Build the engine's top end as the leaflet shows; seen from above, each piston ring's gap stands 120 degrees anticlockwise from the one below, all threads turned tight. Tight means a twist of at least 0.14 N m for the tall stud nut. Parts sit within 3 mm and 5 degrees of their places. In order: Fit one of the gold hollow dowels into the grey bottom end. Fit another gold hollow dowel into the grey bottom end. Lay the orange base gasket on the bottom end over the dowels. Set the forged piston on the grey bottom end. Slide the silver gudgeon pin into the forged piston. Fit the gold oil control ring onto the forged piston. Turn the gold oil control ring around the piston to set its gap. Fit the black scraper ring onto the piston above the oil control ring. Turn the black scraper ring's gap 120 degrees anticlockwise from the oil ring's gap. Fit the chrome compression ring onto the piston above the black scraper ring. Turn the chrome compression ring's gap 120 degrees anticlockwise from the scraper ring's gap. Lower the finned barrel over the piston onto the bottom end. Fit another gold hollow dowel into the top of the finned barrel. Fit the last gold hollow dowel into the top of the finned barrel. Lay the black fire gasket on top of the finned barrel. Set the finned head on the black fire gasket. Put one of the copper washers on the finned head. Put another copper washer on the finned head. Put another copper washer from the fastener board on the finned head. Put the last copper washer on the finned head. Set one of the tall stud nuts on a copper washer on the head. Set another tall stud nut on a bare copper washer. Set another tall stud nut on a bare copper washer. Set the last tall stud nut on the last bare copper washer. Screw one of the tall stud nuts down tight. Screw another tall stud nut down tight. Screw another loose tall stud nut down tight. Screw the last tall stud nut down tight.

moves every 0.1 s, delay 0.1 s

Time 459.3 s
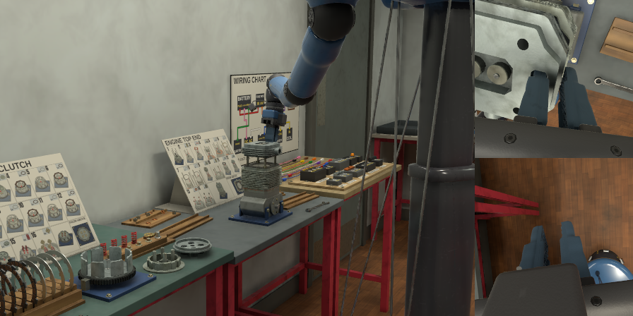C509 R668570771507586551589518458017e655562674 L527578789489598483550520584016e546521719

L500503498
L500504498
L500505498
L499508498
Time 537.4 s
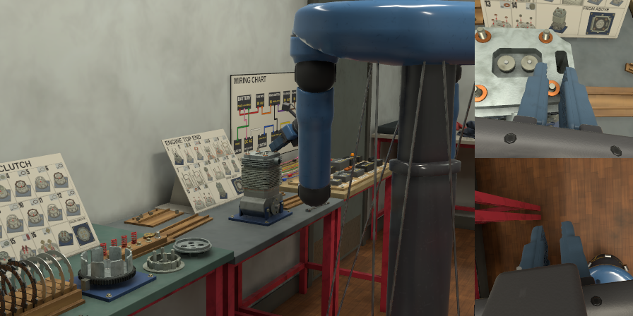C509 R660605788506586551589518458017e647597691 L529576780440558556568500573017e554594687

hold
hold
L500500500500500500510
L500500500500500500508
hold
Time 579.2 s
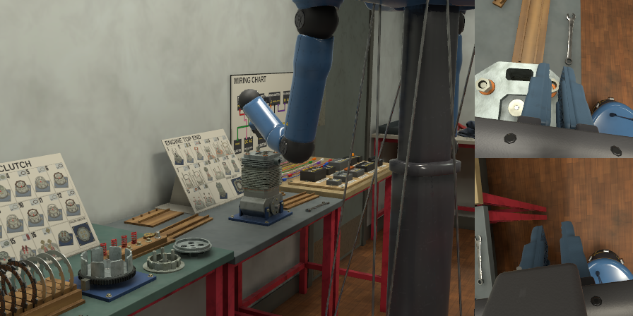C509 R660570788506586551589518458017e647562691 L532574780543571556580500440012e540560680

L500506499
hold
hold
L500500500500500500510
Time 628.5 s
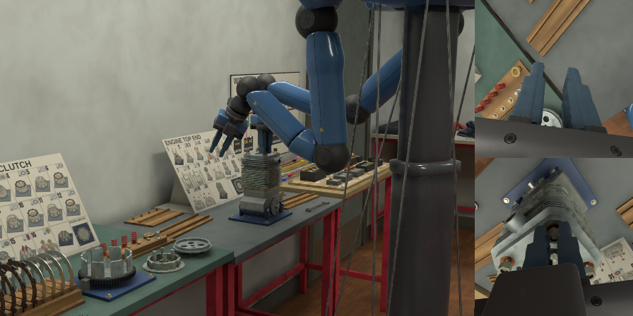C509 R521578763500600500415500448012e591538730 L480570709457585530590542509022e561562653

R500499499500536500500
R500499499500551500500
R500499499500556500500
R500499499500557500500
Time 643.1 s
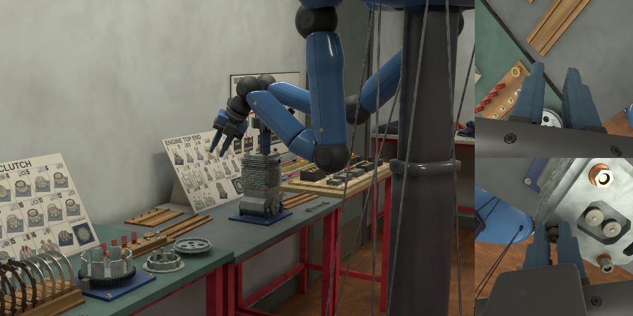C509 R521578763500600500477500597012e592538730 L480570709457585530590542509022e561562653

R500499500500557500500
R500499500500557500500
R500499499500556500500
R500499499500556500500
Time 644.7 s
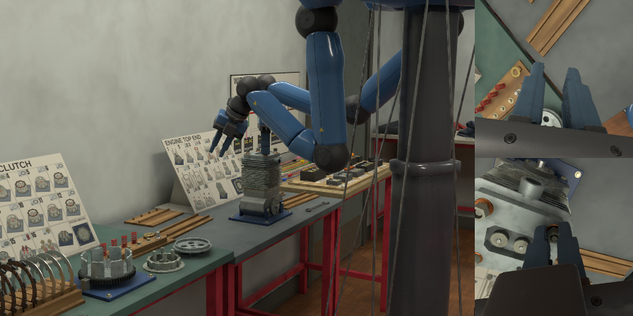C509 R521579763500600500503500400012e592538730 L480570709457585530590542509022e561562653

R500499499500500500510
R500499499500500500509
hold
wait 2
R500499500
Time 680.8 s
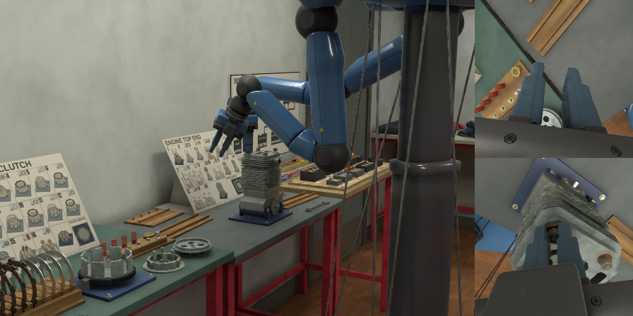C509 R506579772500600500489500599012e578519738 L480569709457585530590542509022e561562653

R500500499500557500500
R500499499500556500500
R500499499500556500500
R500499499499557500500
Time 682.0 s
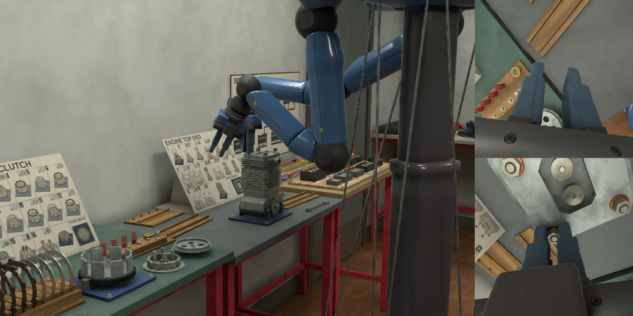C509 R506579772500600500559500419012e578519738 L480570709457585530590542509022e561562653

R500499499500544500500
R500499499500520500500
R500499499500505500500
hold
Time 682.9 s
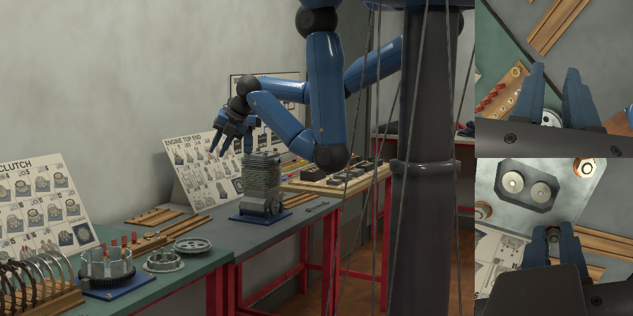C509 R506579772500600500501500400022e578519737 L480570709457585530590542509022e561562653

R500500500500487500500
R500500501500463500500
R501501501500448500500
R501501500500444500500
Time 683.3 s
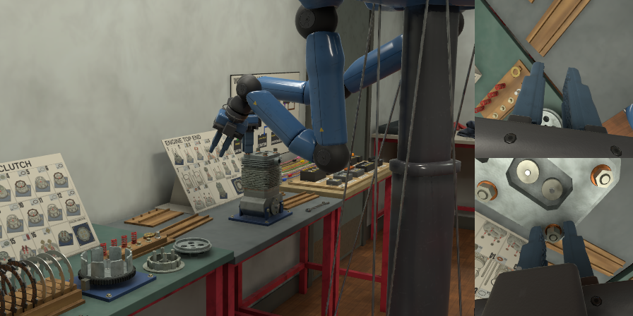C509 R506579772500600500537500407021e578519738 L480570709457585530590542509022e561562653

R500500500500444500500
R500499500500444500500
R500499500500443500500
R500500500500443500500
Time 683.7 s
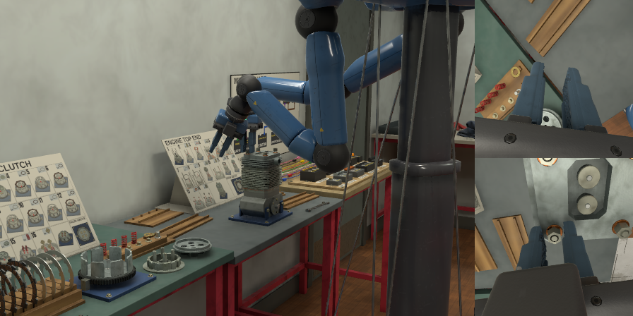C509 R506579772500600500591500458021e578519738 L480570709457585530590542509022e561562653

R500500500500443501500
R501500500500443501500
R501500500500443500500
R500499500501444500500
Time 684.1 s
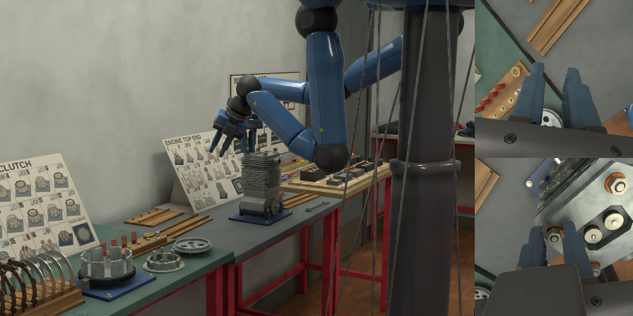C509 R506579772499600499585501553021e579519738 L480570709457585530590542509022e561562653

R500499500501444500500
R500500499500443500500
R500500499500443500500
R500500500500443500500
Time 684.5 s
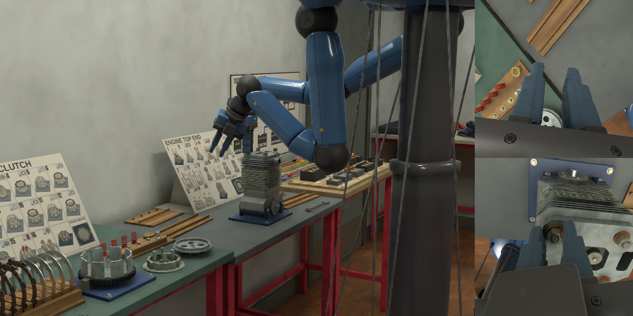C509 R506579772500600500514501599021e578519738 L480570709457585530590542509022e561562653

R500500500500443500500
R500499500500444500500
R501499500501444501500
R500499500501443501500
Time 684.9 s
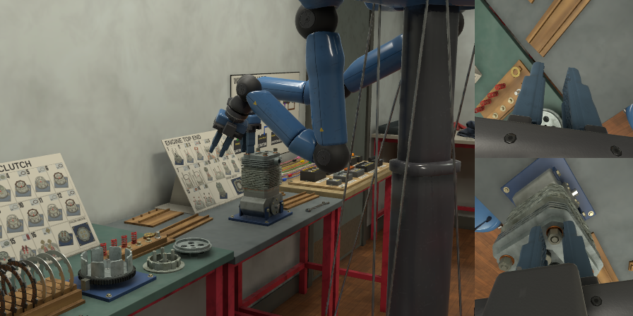C509 R506579772500600499434500575021e578518738 L480570709457585530590542509022e561562653

R500500500500443500500
R500500500500443500500
R501500500500443500500
R500500500501443500500
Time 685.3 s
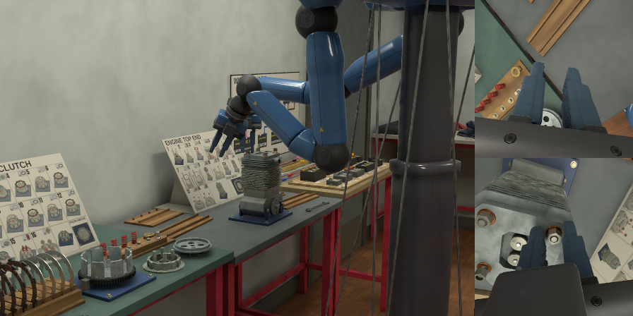C509 R506579772499600499400500508021e578519738 L480570709457585530590542509022e561562653

R500499500501457500479
R500500499500480500500
hold
hold
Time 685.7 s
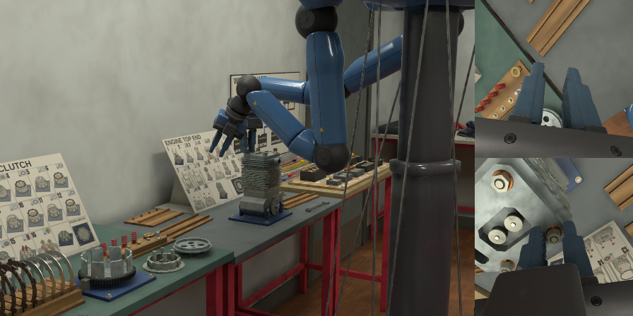C509 R506579772500600500414500449021e578519737 L480570709457585530590542509022e561562653

R500499500
hold
R500499500500512500500
R500499500500535500500
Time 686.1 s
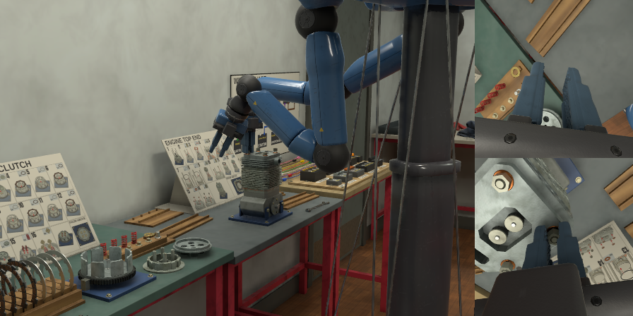C509 R506579772500600500413500451012e578519738 L480570709457585530590542509022e561562653

R500499500500551500500
R500499500500555500500
R500499500500555500500
R500499500500556500500
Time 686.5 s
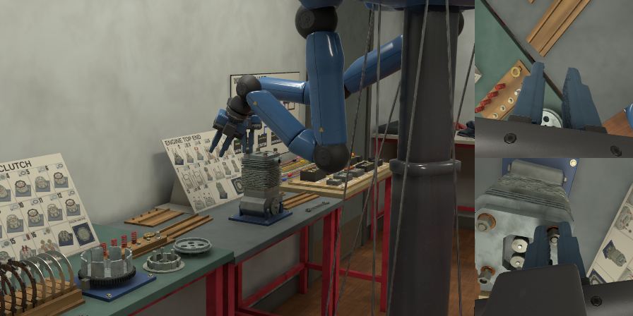C509 R506579772500600500403500524012e578519738 L480570709457585530590542509022e561562653

R500499500500556500500
R500499500500555500500
R501499500500543500500
R501499500500520500500
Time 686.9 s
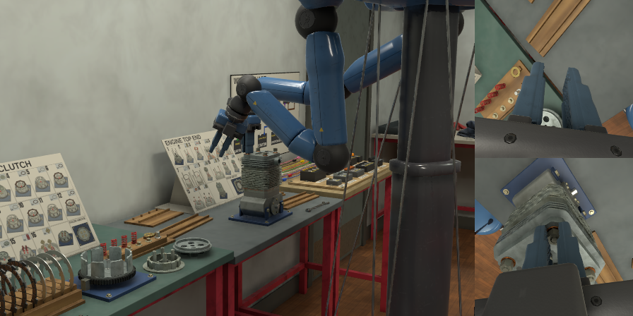C509 R506579772500600500452500588012e578519737 L480570709457585530590542509022e561562653

R501499500500505500500
hold
hold
R501499500499523500500
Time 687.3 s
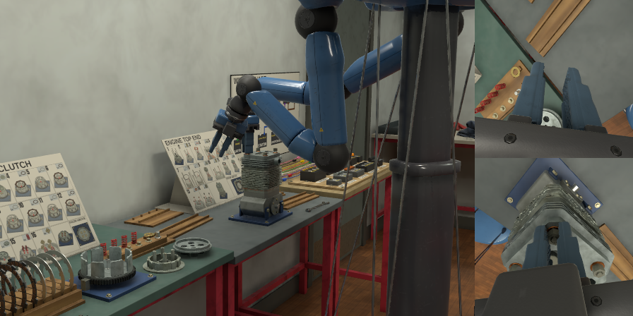C509 R506579772500600500462500592012e578519737 L480570709457585530590542509022e561562653

R501499500499547500500
R501499500500555500500
R501499499500555500500
R501499499500555500500
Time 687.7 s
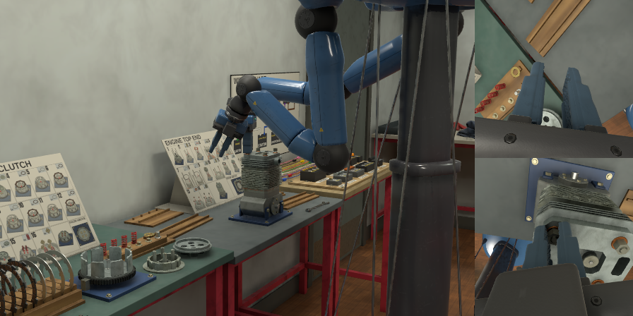C509 R506579772499600500528500596012e578519738 L480570709457585530590542509022e561562653

R501499499499556500500
R501499499499556500500
R501499499499556499500
R501499499499556499500
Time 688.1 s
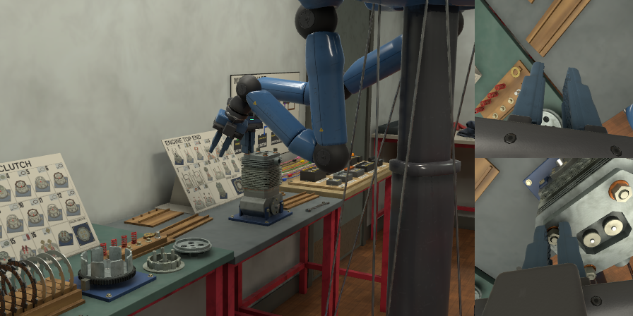C509 R506579772499600500591501542012e579519738 L480570709457585530590542509022e561562653

R500499499500555500500
R500498499500555500500
R500498499500553500500
R500498499500540500500
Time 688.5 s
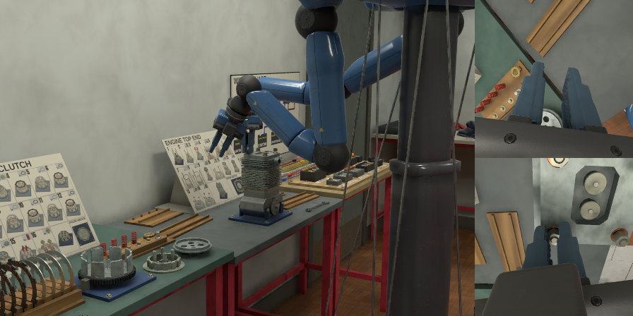C509 R506579772500600500591500460012e578519738 L480570709457585530590542509022e561562653

R500498499500526500500
R500498499500519500500
R500498499500517500500
R500498499500513500500
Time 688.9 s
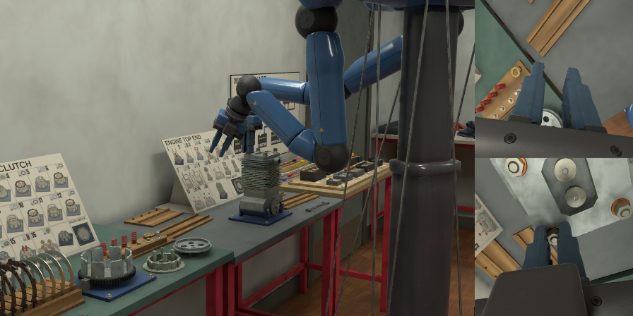C509 R506579772500600500568500427012e578519738 L480570709457585530590542509022e561562653

R500498499500510500500
R500498499500509500500
R500498499500508500500
R500498499500508500500
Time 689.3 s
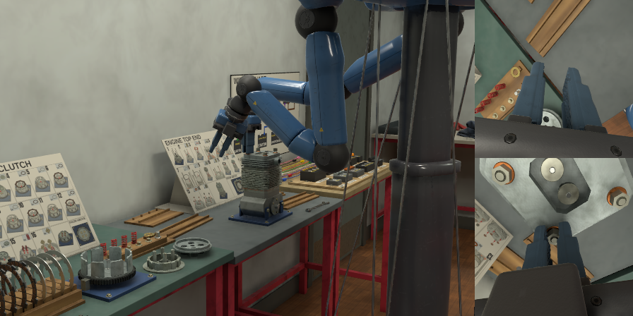C509 R506579772500600500556500417012e578519737 L480570709457585530590542509022e561562653

R500498499500508500500
R500498499500508500500
R500498499500508501500
R500498499500508501500
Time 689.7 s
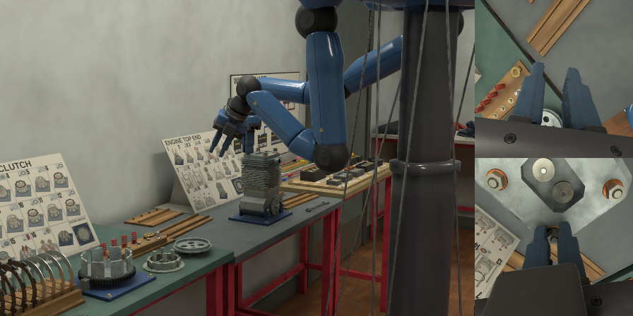C509 R506579772500600500546500411012e578519738 L480570709457585530590542509022e561562653

R500498499500509500500
R500498499500509500500
R500498499500508500500
R500498499500508500500
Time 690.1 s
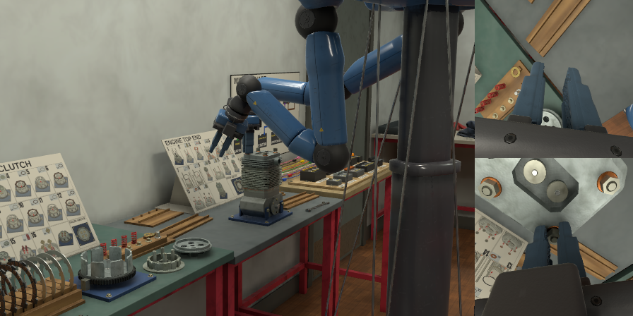C509 R506579772500600500534500406012e579519737 L480570709457585530590542509022e561562653

R500498499500509500500
R500498499500509500500
R500498499500509500500
R500498499500509500500
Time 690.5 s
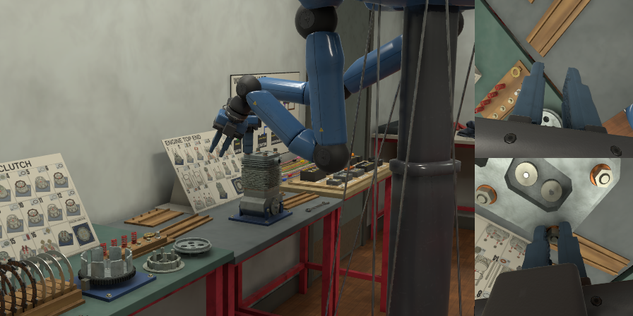C509 R506579772500600500524500403013e578519737 L480570709457585530590542509022e561562653

R500498499500508500500
R501499499500508500500
R501499499500508500500
R501499499500509500500
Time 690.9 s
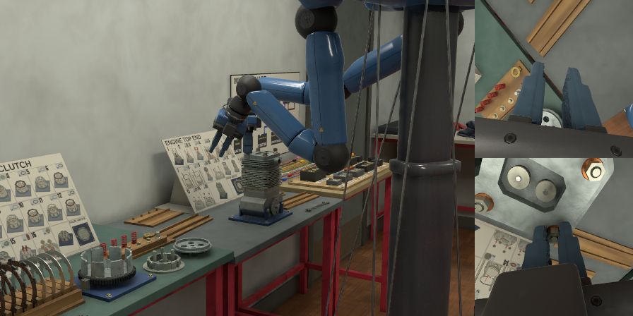C509 R506579772500600500510500401014e578519737 L480570709457585530590542509022e561562653

R501499499499508500500
R501499499499505500500
R501499499500502500500
hold
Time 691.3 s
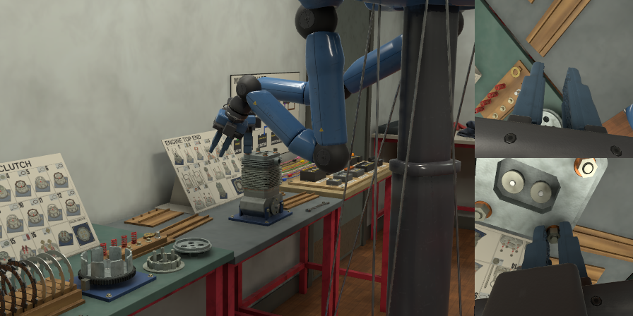C509 R506579772499600500501500400014e578519738 L480570709457585530590542509022e561562653

hold
R501499499500500500510
R501499499500500500507
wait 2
R500499500
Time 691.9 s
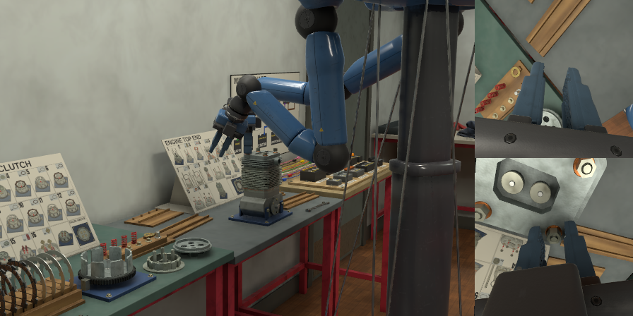C509 R506579772499600500501500400024e579520737 L480570709457585530590542509022e561562653

hold
hold
hold
hold
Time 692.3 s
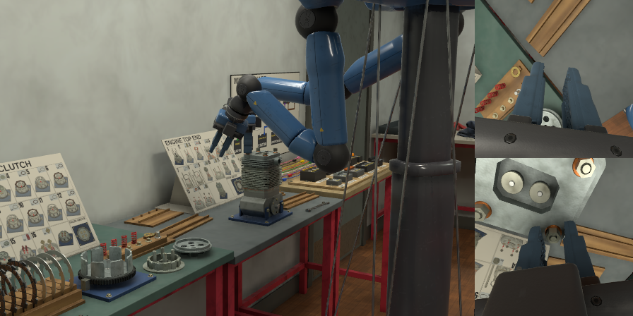C509 R506579772499600500501500400021e579519737 L480570709457585530590542509022e561562653

hold
R501491500
R501483500500497500500
R501483500500488500500
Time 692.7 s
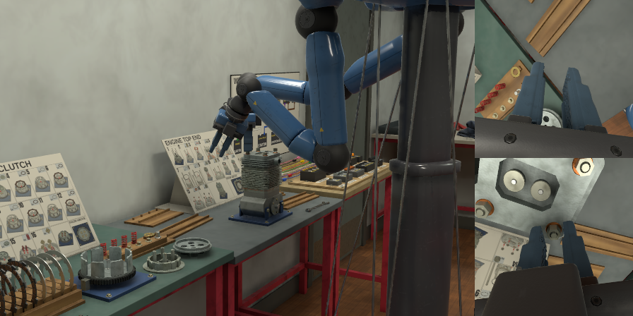C509 R506576772499600500502500400021e579519737 L480570709457585530590542509022e561562653

R502487500500477500500
R503489501500466500500
R506490502500458500500
R508493502500453500500
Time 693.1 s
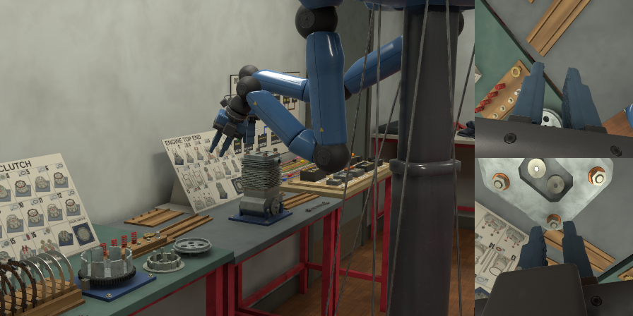C509 R507570772499600500542500409021e579520738 L480570709457585530590542509022e561562653

R510497503500450500500
R511500503501449500500
R512503503501449500500
R512505503500448499500
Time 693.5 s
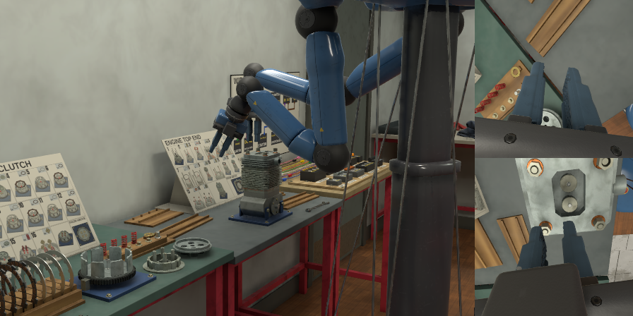C509 R511570773499600500593501463021e582524738 L480570709457585530590542509022e561562653

R511506503500449500500
R510506503500451500500
R509505503500453500500
R506504502500460500500
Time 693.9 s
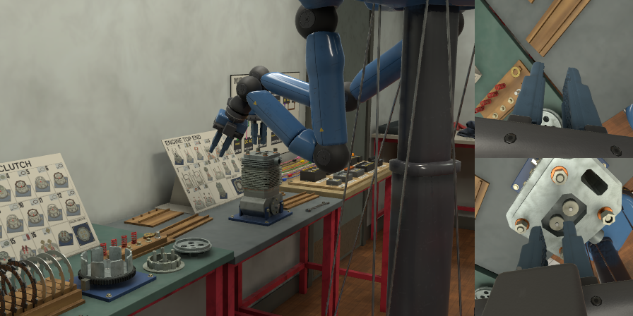C509 R516572775499600500592501538021e585528738 L480570709457585530590542509022e561562653

R504503501500467500500
R503502500500474500500
R502501500500480500500
R501500500501486500500
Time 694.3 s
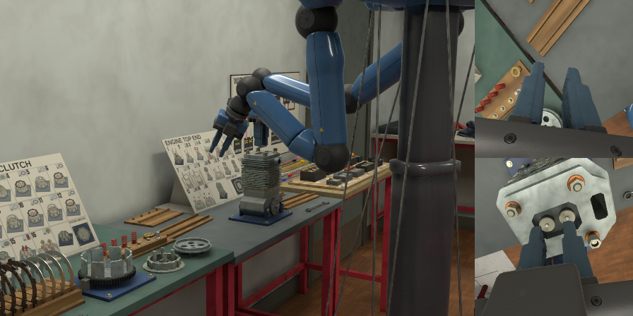C509 R518573775499600499565501576021e587530738 L480570709457585530590542509022e561562653

R500500500501490500500
R500500499500494500500
hold
hold
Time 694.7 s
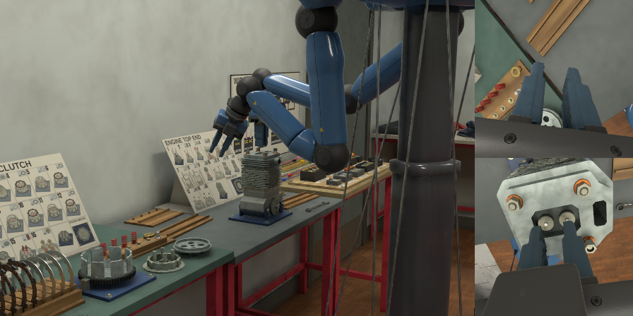C509 R518574775499600500554500584021e587530738 L480570709457585530590542509022e561562653

R500499500 L500499500
R500494500e500494500 L500494500e499495500
R500486500e500486500 L500487500e500487500
R500481500e500481500 L500481500e500481500
R501481500e500480500 L501481499e501480500
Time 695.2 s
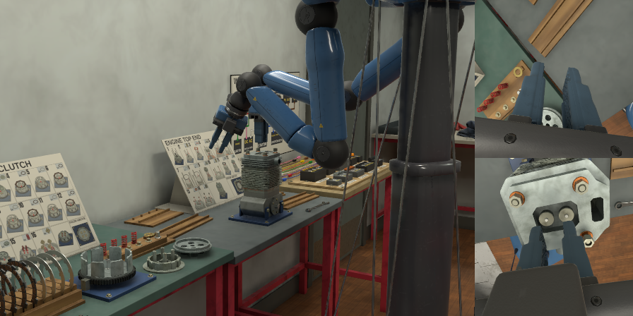C509 R518569775499600500554501584021e587527738 L480565709457585530590542509022e561559653

R501486500e500485500 L501486499e501485499
Le500493500
hold
hold
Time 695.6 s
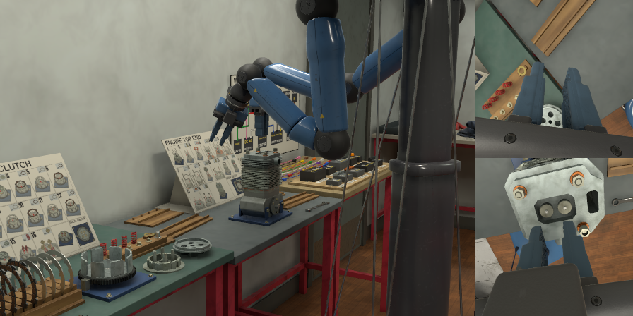C509 R518565775499600500554500584021e587521738 L481561709457585530590542509022e561553653

hold
L500499500
R500499499500498500500
R501499499500491500500
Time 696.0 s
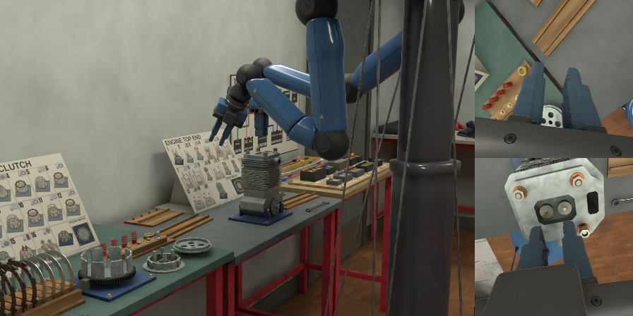C509 R518565776499600500554501584021e587521738 L480561709457585530590542509022e561553653

R502500500500483500500
R503500501500473500500
R504500501500463500500
R507499502500454500500
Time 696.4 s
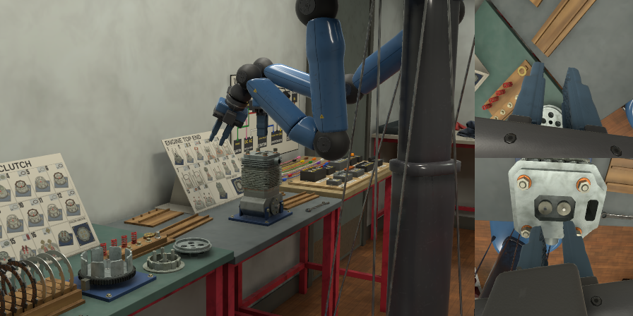C509 R519565776500600500523501597021e588522738 L480561709457585530590542509022e561553653

R509499502500449500500
R511500502501447500500
R513502503501447500500
R513503503500447500500
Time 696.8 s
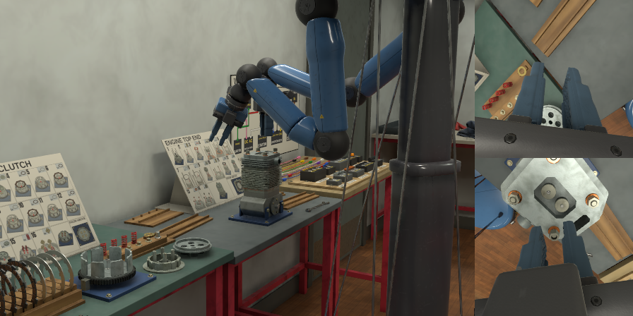C509 R523565776500600500448500585021e590524738 L480561709457585530590542509022e561553653

R512505503500447500500
R511508503500448500500
R510510502500450499500
R507510501500456500500
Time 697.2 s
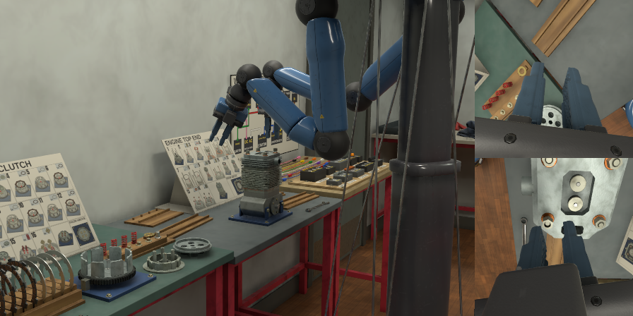C509 R528568778500600500402500522021e594528738 L480561709457585530590542509022e561553653

R505509501500464500500
R503509501500472500500
R502508500500479500500
R501506500500485500500
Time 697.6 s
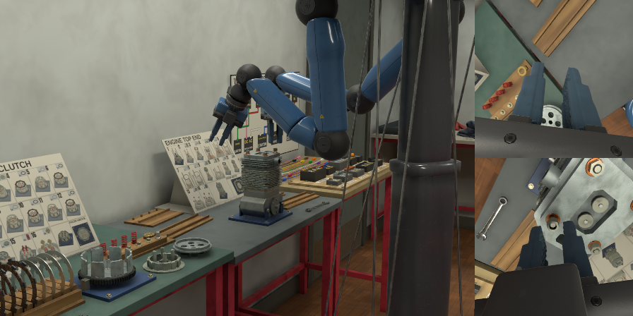C509 R530572778500600500403500475021e596530737 L480561709457585530590542509022e561553653

R501505500500489500500
hold
hold
R499500500
